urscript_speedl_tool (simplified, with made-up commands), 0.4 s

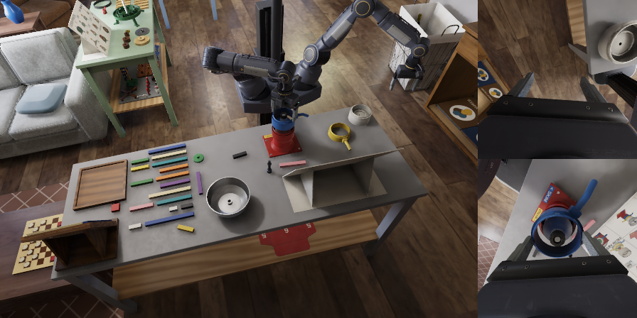R 128 931 982, 0 100 0, 77 0 -63, 99. L 743 998 1186, 0 100 0, -99 0 15, 95. Base. Camera 1151, -6 78 62, 100 8 0

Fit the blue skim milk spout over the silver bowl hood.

right: speedl(in_tool([0.001, 0.001, 0.075, 0.00, 0.00, 0.00]), a=5)
right: rq_move(47)
left: speedl(in_tool([0.000, 0.000, 0.000, 0.00, 0.00, 0.00]), a=5)
left: rq_move(36)
set_base([0.000, 0.000, 0.000])
